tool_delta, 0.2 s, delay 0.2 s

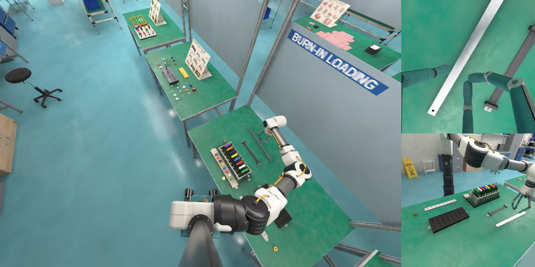R 536 1094 523, -1 100 -1, -92 -1 -39, 21, tips 0 -38 200, 6 3 199, -6 3 200. Base. Camera 1197, -1 88 47, 100 1 0

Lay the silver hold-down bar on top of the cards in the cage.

R500500571501500500499t500500500i500500500m501500500 B500500500
